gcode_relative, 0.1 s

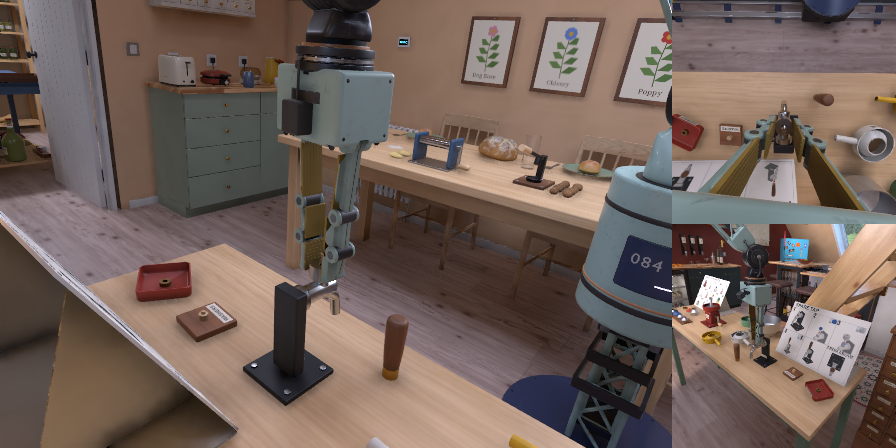R 830 -310 162, 0 0 -100, 11 99 0, 32. Camera 1210 48 421, -69 -62 -37, -68 73 7

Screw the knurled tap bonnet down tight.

G91 G1 X0.9 Y-0.4 Z-0.1 A0.0 B0.0 C-8.9 S0.0
